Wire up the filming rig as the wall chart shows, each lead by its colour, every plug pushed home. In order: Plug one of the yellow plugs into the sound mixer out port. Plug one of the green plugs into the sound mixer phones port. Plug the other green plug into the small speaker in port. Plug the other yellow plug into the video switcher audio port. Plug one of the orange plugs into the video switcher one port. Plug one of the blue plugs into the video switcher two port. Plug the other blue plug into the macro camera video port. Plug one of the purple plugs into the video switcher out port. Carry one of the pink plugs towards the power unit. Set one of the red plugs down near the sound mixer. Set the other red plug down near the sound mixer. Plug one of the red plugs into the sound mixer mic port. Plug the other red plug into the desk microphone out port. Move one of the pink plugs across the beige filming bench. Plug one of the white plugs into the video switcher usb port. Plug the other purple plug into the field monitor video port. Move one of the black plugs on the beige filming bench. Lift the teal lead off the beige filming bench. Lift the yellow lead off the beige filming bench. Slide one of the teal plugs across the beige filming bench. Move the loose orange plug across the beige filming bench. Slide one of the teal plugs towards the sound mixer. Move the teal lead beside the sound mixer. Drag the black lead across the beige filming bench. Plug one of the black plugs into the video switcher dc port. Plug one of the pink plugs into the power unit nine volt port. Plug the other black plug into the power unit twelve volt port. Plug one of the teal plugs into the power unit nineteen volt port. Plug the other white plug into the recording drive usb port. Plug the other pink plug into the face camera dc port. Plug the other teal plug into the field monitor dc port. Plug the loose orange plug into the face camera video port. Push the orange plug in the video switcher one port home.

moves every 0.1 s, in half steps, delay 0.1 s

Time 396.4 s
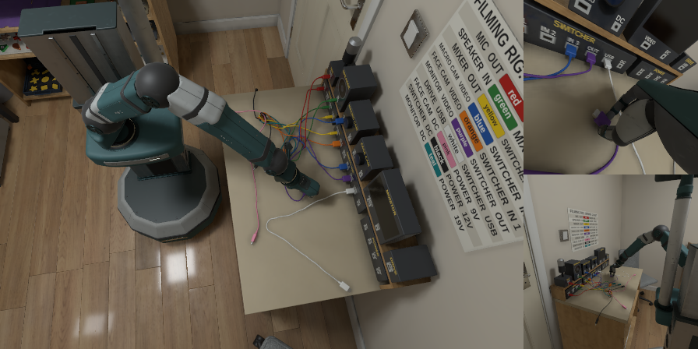C568 R547743336506599511589500455004t515536624i515566625m507544563e449637361

R499506497534550474500
R497508498536552470500
R496510500537550464500
R495512501536546458500
R495512501534540453500t502522491m500501500
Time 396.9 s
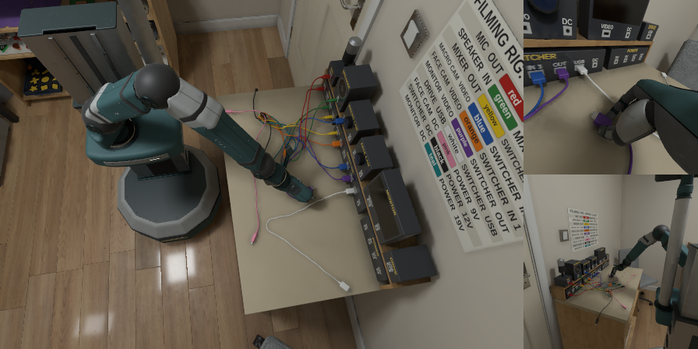C568 R549744337541586531562499422004t515536624i515564624m507544563e449637360

R496512502534534450500
R496512502526526455500
R498510503521518464500
R499508502512510479500
R499506502505504491500
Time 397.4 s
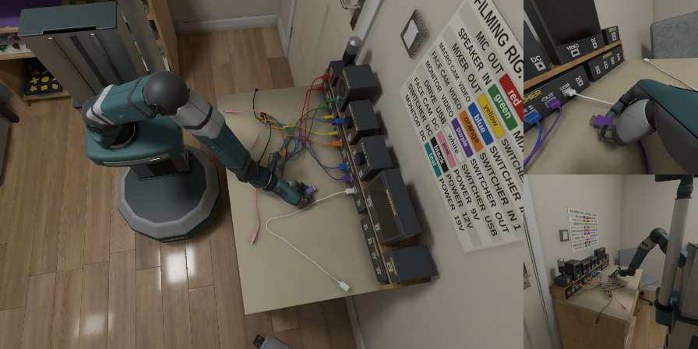C568 R549744337575556534541500409005t515535624i515565625m507545563e452641359

hold
hold
R500504500t501518493i503483495
Rt500506498i501494499
Rt500499500i500501500
hold
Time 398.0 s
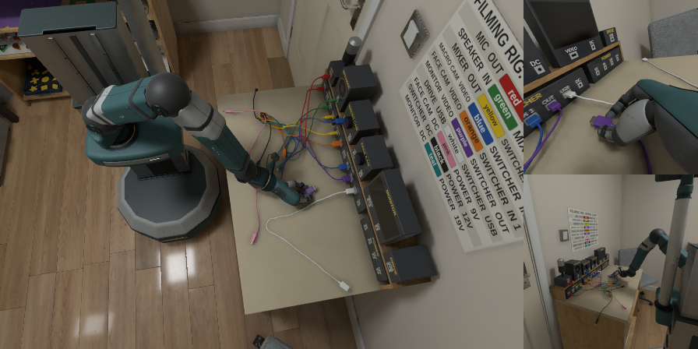C568 R549744337577554534541499409006t515535624i515565625m507545563e453642359

hold
hold
R504502493
R506500485500502500500
R505500487
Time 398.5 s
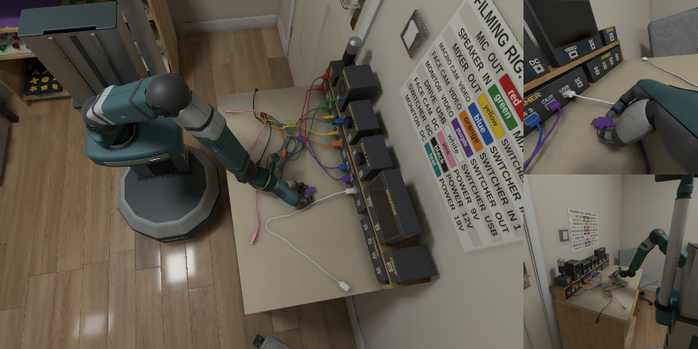C568 R549744337577555534541500409008t516533624i515567625m507545563e453643359

Ri500498500
hold
Rt499502499i500498499
Rt500503499i501496499m499498511
Rt501511497i502490498m499498509
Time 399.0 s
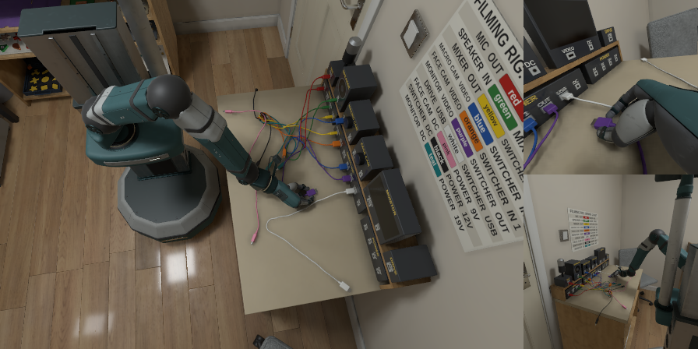C568 R550744335577555533540500408008t516533624i515566625m507545563e454643358

Rt501514496i502487497m500499503
Rm500500497
Ri502487496
Rt501513496i502486496m500500497
R498496499t501514496m500500497
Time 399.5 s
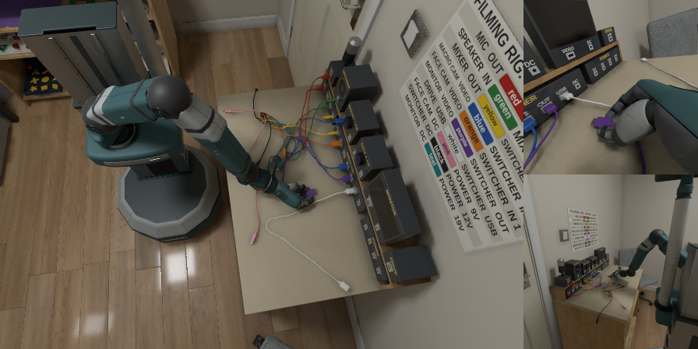C568 R550745335577555533540500408005t516534624i516565625m506543568e454643358

R494478499t501515495i502485496m500500497
R492458498m500501497
R492442498500502500500t501516494i502484495
R493438496
R495438497t502517494i502483494m500501499
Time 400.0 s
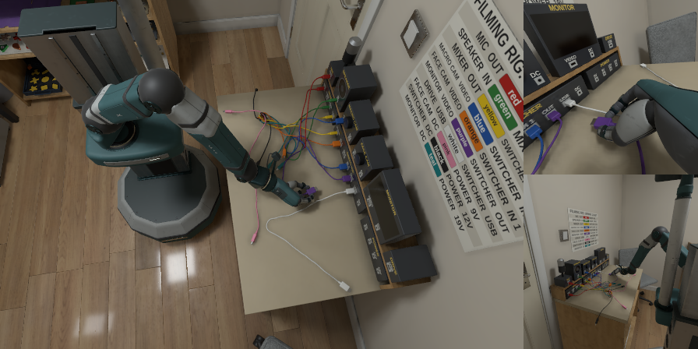C568 R549737335577555533539500408005t516535624i516565625m506544563e449638359

R496446500i503482494
R499468502t502518494
R500488500t502518493i503481494
Rt502519493i502481493
Rt502520492i502480493
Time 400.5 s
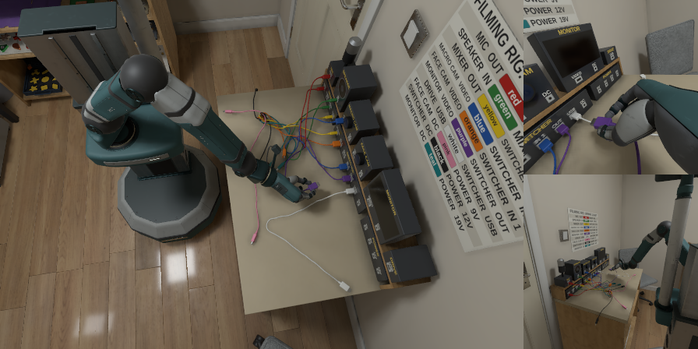C568 R548727334577555533539500408005t516535624i516565625m506545563e443632361

R499496502
R497476501t503521492i504479493
R494458499t502521491i504478492
R494464499t502522491
Ri503477491
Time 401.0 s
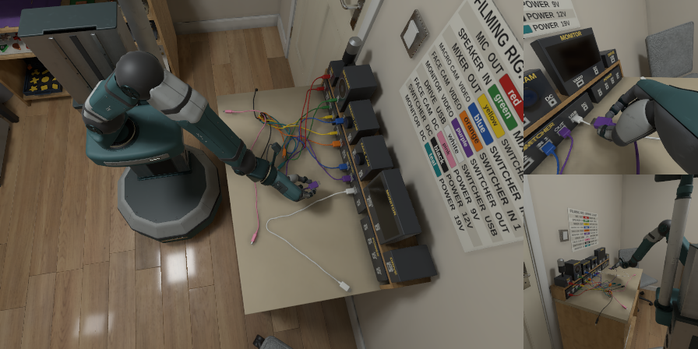C568 R548722334577555532539500408005t516535624i516565625m506545563e440629362

Rt502523491
Rt503523490i504476490
Rt503524489i505475490 B499500500
Rt503525489 B491500500
Ri503474490 B476500500
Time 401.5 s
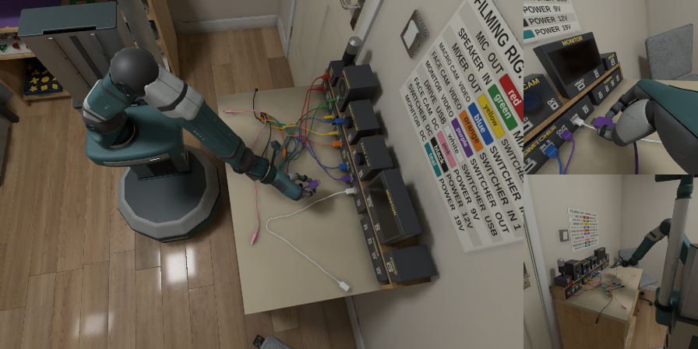C568 R547720334577555532539500408005t516535624i517565625m506545563e439628362

Rt503525489i499473488 B461500500
Rt506525489i497473488 B450500500
Rt509526488i496473487 B445500500
B448500500
Rt509528487i504474489 B458500500
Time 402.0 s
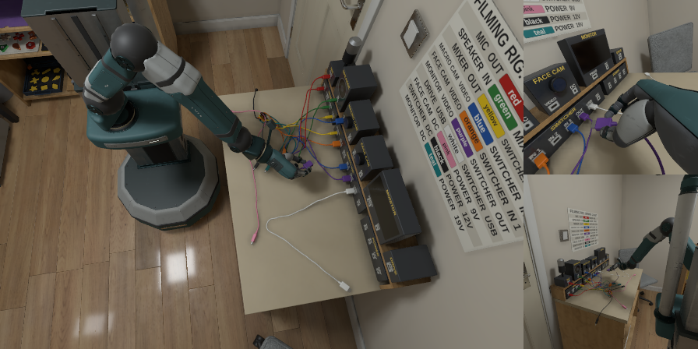C568 R544720354577555532539500408005t513535623i515564625m506545563e436628382

R499500497 B473500500
hold
Rt503526489i490477490
Ri487480491
hold
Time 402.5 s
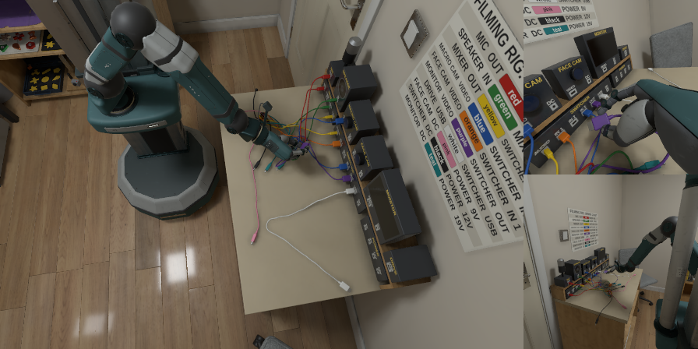C568 R542720366577555532539500408000t511540622i532560624m506545563e434628394

Rt510522490i491477489
Rt511524490i497472488
hold
hold
hold
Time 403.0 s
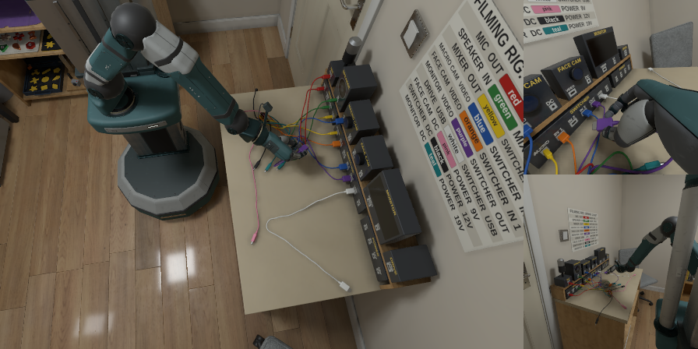C568 R542720366577555532539500408003t508537623i519564625m506545563e434628394

R506490471499504502500
R510482439499508502500
R516482405501514503500t510528488
R519488384500516504500
R519492372499516506500
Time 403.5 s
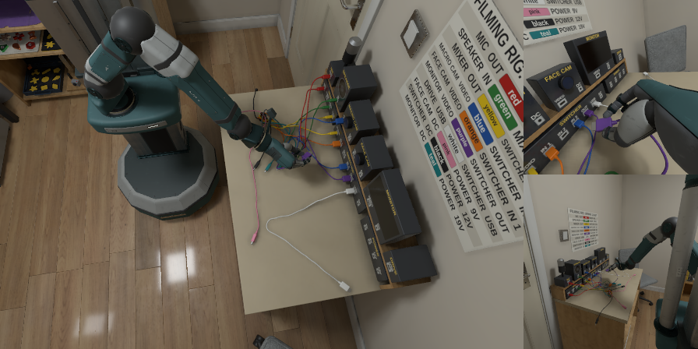C568 R544718355578556528534500406003t508536623i520563625m506545563e434629391

R517496368499516506500
R521498369498516503500
R532500375498512503500
R564500398
R594500430499500502500
